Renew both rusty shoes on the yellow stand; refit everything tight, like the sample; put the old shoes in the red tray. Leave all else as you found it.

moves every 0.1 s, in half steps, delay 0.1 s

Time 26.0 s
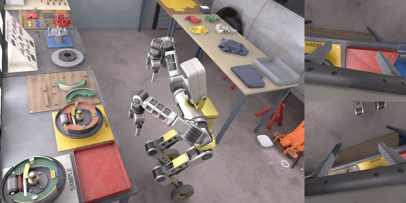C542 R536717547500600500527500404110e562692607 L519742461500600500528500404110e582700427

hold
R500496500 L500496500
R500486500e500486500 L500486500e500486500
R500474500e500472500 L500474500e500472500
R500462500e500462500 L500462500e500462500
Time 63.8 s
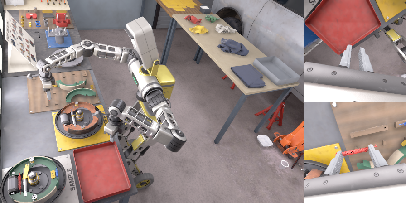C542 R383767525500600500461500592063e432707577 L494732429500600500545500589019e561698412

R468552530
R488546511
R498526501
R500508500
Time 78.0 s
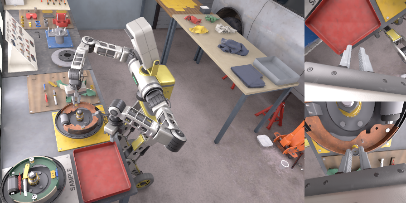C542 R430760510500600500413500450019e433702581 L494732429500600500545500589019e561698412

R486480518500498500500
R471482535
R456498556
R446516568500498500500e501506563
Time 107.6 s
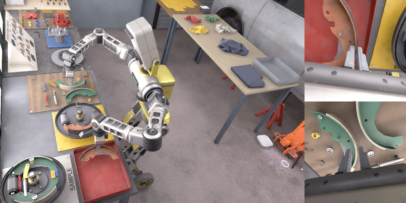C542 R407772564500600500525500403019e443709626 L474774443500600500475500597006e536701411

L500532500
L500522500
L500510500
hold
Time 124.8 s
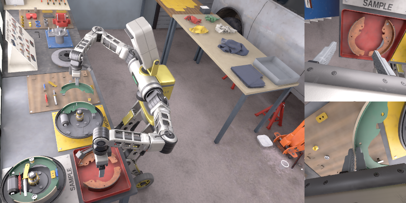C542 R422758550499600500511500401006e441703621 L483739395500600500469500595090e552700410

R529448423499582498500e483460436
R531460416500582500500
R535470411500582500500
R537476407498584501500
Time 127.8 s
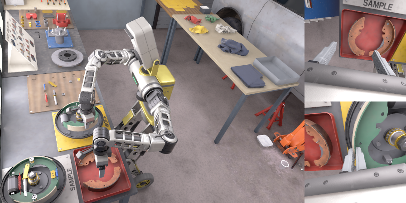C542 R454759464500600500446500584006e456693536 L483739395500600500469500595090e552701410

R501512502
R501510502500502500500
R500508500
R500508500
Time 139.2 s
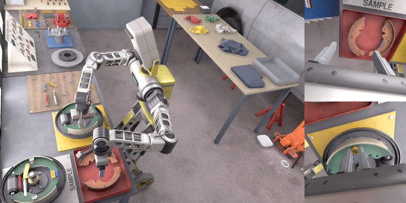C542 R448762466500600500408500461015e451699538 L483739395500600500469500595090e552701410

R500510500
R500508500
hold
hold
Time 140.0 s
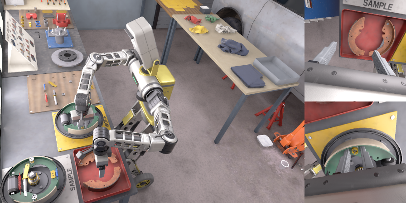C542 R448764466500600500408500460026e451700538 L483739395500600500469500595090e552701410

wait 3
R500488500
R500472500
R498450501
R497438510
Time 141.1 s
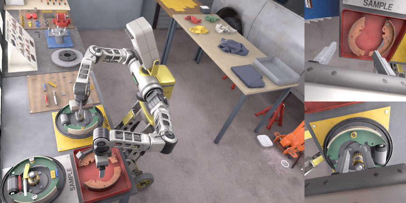C542 R445751475499600500411500454032e447692547 L483739395500600500469500595090e552701410

R459504601500472500500
R459508598503472500500
R459514598503472500500
R459520598502472499500
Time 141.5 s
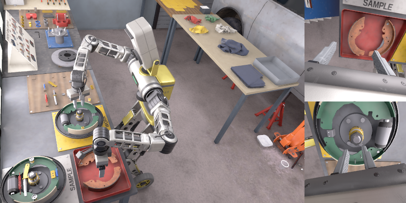C542 R436751496500600499423499436032e438690568 L483739395500600500469500595090e552701410

R459526598500472500500
R461530597500472500500e492516592
R461530597502472499500e499516592
R461528597502472499500e504520585
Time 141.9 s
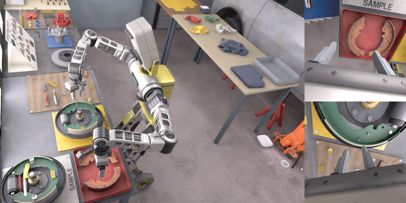C542 R428756518500600499438499421032e434694589 L483739395500600500469500595090e552701410

R463530596500472500500e509524585
R460532595501472502500e514524581
R460532595501472502500e520524579
R461532594502472499500e522526573
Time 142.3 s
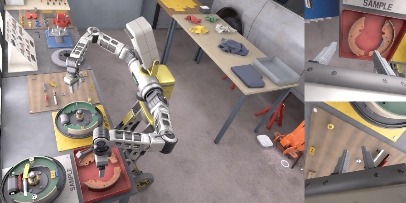C542 R419763539500600499456499410032e436698608 L483739395500600500469500595090e552700410

R460530595502472499500e526524567
R460530595500472500500e530524567
R461532597500472500500e531524561
R461532597501472502500e531522554
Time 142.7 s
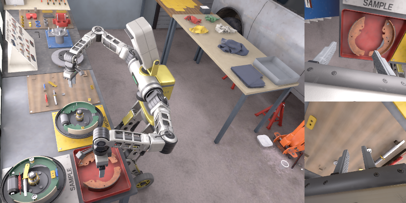C542 R411769559500600499476499403032e442704624 L483739395500600500469500595090e552701410

R463530593501476502500e527520542
R466530586500478500500e524518534
R472530564500480500500e515516521
R482528540501484502500e507512510
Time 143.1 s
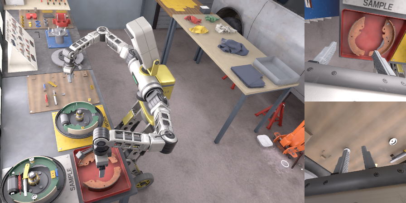C542 R403776580500600499495499400032e449709634 L483739395500600500469500595090e552700410

R491518519e501506502
Re500502500
R500498500500500500500
hold
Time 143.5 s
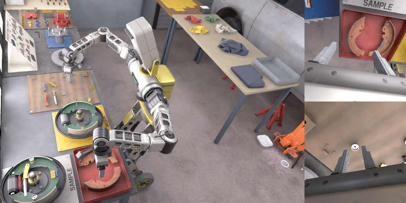C542 R400780585500600500502500400032e450710636 L483739395500600500469500595090e552700410

R502502499
R502508499
R500514500
R501520502
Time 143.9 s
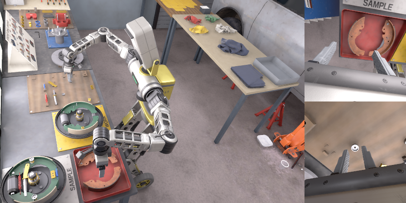C542 R401781585500600500502500400032e450710636 L483739395500600500469500595090e552700410

R500524500
R500522500
R500518500
R500512500
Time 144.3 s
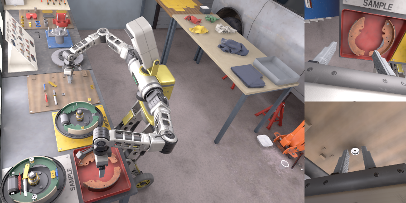C542 R401786585500600500502500400032e449712635 L483739395500600500469500595090e552700410

hold
hold
hold
R500500500500500500468
hold
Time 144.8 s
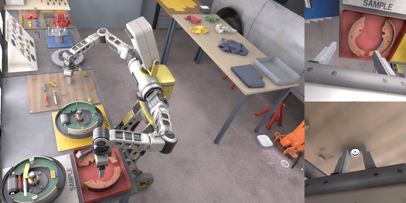C542 R401787585500600500502500400032e449712635 L483739395500600500469500595090e552700410

hold
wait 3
R500492500
R502480499
R505460489
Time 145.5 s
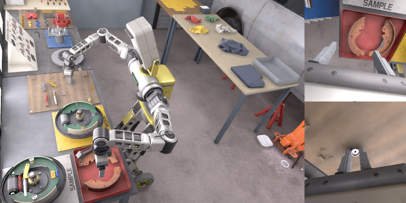C542 R401786585500600500502500400019e449712635 L483739395500600500469500595090e552700410

R509444474
R520446446
R533458420e478476469
R537466407e470470455
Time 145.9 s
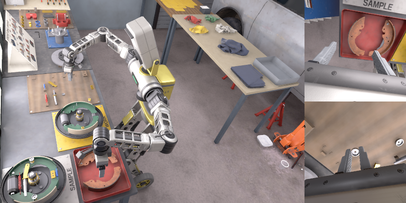C542 R403776579500600500502500400019e449709634 L483739395500600500469500595090e552700410

R539468406e468476449
R539470406e470480448
R539470406e470480440
R539470406e471478432
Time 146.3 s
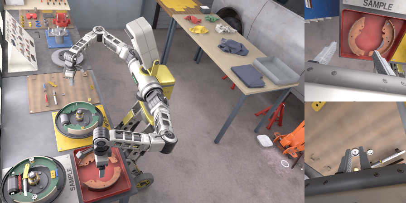C542 R411769559500600500502500400019e442704623 L483739395500600500469500595090e552701410

R539470406
R539468403
R537468404
R539470406
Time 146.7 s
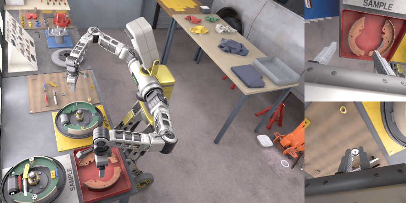C542 R420762538500600500502500400019e436699608 L483739395500600500469500595090e552701410

R539470406e493476414
R539472406e499476412
R539472406e503482412
R539472406e508486408
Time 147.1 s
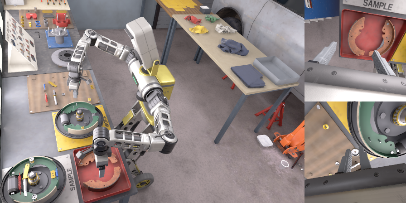C542 R428756517500600500502500400019e434694589 L483739395500600500469500595090e552701410

R537474404e515486408
R539482403
R539490403
R541498402
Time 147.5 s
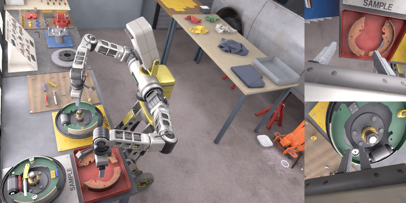C542 R436751496500600500502500400019e437692568 L483739395500600500469500595090e552701410

R541504402
R537518407
R534534417
R525538438
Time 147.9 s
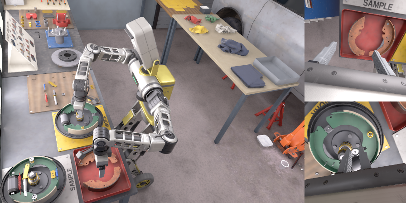C542 R445752475500600501502501400019e446695547 L483739395500600500469500595090e552701410

R514532461
R506518481
hold
hold
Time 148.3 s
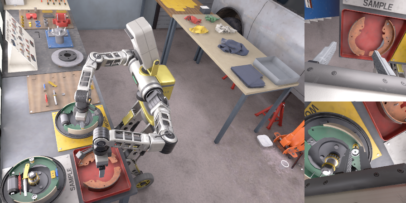C542 R449758466500600500502500400019e451700538 L483739395500600500469500595090e552701410

R498500501
hold
R498502501
R500506500
R500508500
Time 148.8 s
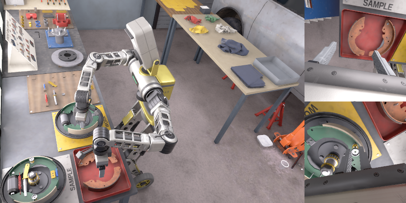C542 R449758466500600500502500400019e451700538 L483739395500600500469500595090e552701410

R500508500
R500508500
R500508500
R500508500
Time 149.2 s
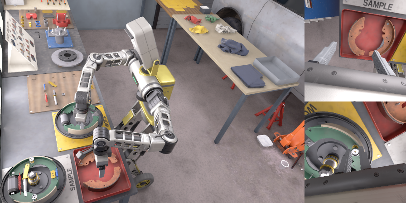C542 R449760466500600500502500400019e451701538 L483739395500600500469500595090e552701410

R500508500
hold
hold
R498502501500546500500
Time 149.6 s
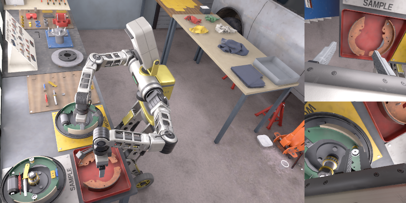C542 R449761466500600500502500400019e451701538 L483739395500600500469500595090e552701410

R498502501500590500500
R498502501500608500500e505486497
R498502501500610500500
R498502501502610499500
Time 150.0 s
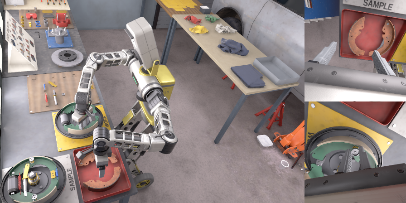C542 R449761466500600500443500418019e451700538 L483739395500600500469500595090e552701410

R498502501502610499500
R500502503500610500500
R500502503500608500500
R500502503502608499500
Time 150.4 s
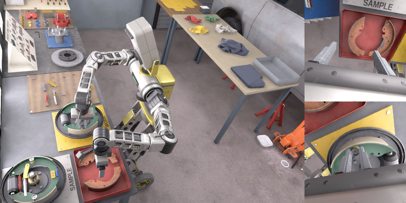C542 R449761465500600499401500486019e452698537 L483739395500600500469500595090e552701410

R501502502502610499500
R501502502502610499500e511484495
R501502502502608499500
R501500502502608499500
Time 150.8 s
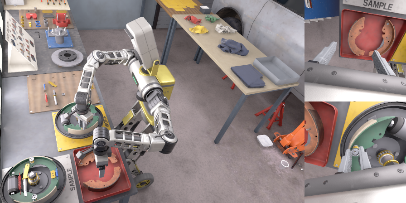C542 R449761465500600499422500563019e454695537 L483739395500600500469500595090e552701410

R501500502502608499500
R501500502502610499500
R501500502502610499500e503496498
R501500502500608500500
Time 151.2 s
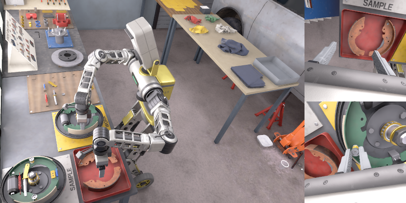C542 R449762466500600500493500600019e456692536 L483739395500600500469500595090e552701410

R501500502502608499500e499504498
R500500500502610499500
R498500501500604500500
R500500500500566500500
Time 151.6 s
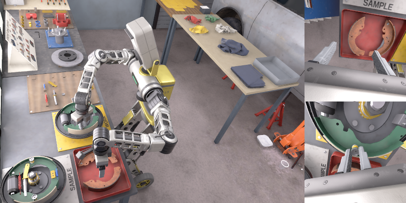C542 R449762466500600500566500575020e456692536 L483739395500600500469500595090e552701410

R500500500500528500500
hold
hold
R500496500
R500492500
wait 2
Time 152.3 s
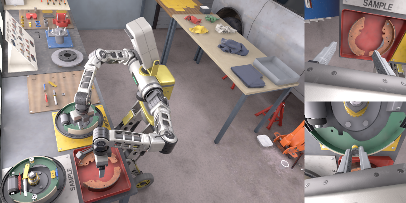C542 R449762466500600500580500560019e457691536 L483739395500600500469500595090e552701410

R501500502
hold
hold
hold
R500500500
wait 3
R500500500500500500513
hold
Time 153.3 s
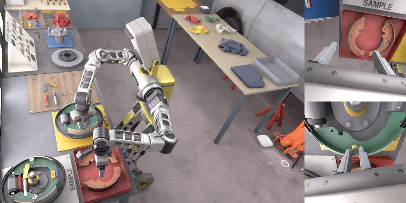C542 R449762466500600500580500560019e457691536 L483739395500600500469500595090e552701410

hold
hold
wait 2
R501488502
R501474504500496500500
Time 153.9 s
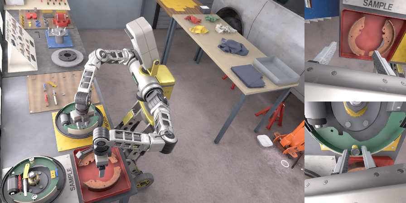C542 R449761466500600500580500560032e457691536 L483739395500600500469500595090e552701410

R498464518500478500500
R496462540502456499494
R494466561500438500500
R493472576500424500500
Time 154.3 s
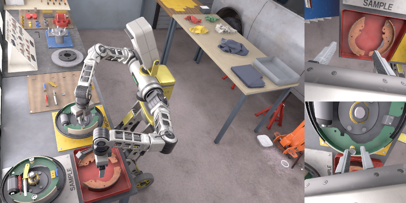C542 R448754472500600500564500577026e455686541 L483739395500600500469500595090e552701410

R494482588500418500500
R492492592500416500500
R492500592500414500500
R494506591502412499500
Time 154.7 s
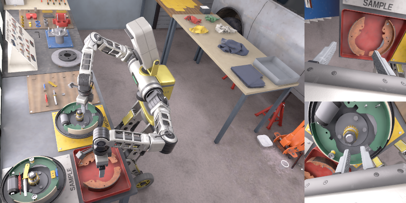C542 R447750491500600499508501600026e446681559 L483739395500600500469500595090e552701410

R495514592503412500500
R493520593503412500500
R492522592500412500500
R491526587500412500500e486522586
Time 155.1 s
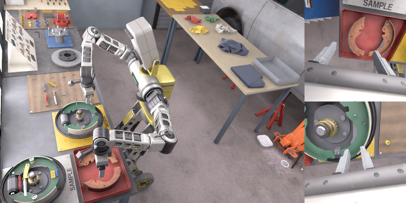C542 R445754511500600500445500583026e439683578 L483739395500600500469500595090e552701410

R493536583502412499500e491526580
R494544578502412499500
R494554571500414500500
R493562566500414500500
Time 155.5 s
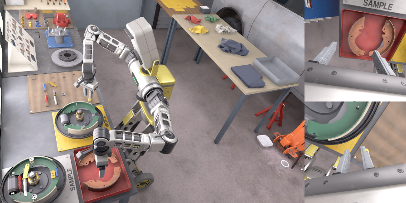C542 R444762528500600500405500532026e437690597 L483739395500600500469500595090e552701410

R495566565502420499500
R496564560500430500500e506534550
R497554544500442500500
R499538526501454502500
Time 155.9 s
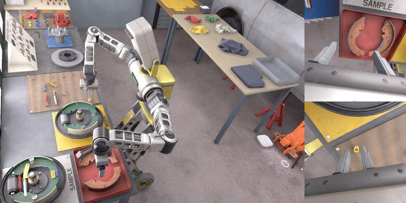C542 R443776542500600500403500476026e437699610 L483739395500600500469500595090e552701410

R499520513500474500500
R500506503500492500500
hold
hold
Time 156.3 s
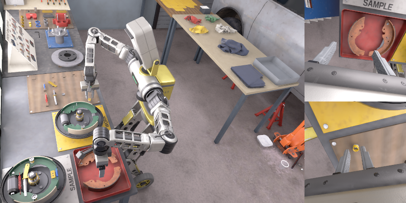C542 R443780544500600500408500461026e437702612 L483739395500600500469500595090e552701410

R500508500
R500516500
R500524500
R500526500
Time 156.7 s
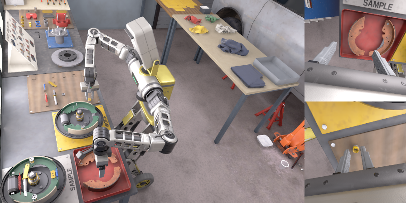C542 R443782544500600500408500461026e437703612 L483739395500600500469500595090e552701410

R500518500
hold
hold
hold
R500500500500500500474
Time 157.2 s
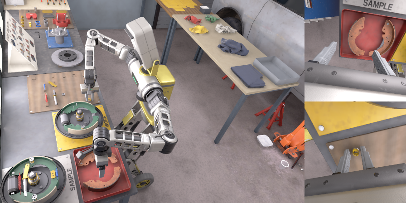C542 R443785544500600500408500461026e436704611 L483739395500600500469500595090e552701410

hold
hold
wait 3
R500492500
R499482498
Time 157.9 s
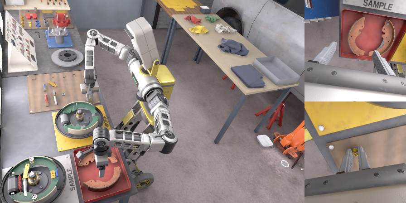C542 R443785544500600500408500461015e436704611 L483739395500600500469500595090e552701410

R498462494
R496444488
R490436468e500466476
R482434447e495462455
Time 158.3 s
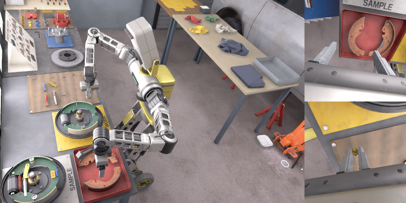C542 R442777543500600500408500461015e437701611 L483739395500600500469500595090e552701410

R476436436e494466443
R476440431
R474442430
R473446428
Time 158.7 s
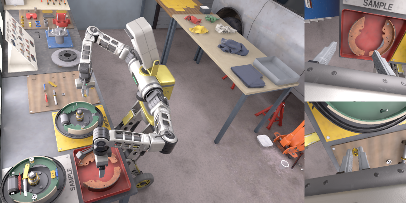C542 R438763530500600500408500461015e436694600 L483739395500600500469500595090e552701410

R474462425
R474482425
R479502444
R486512463
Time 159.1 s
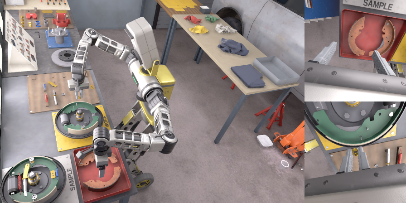C542 R432755514500600501408501461015e435691585 L483739395500600500469500595090e552701410

R493510483
hold
hold
hold
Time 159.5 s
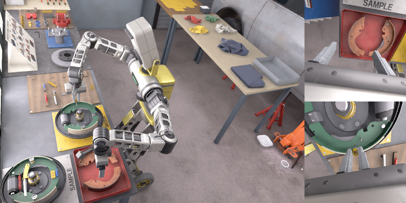C542 R430757509500600500408500461015e435693580 L483739395500600500469500595090e552701410

R500502500
R500504500
R500508500
R500508500
R500510500
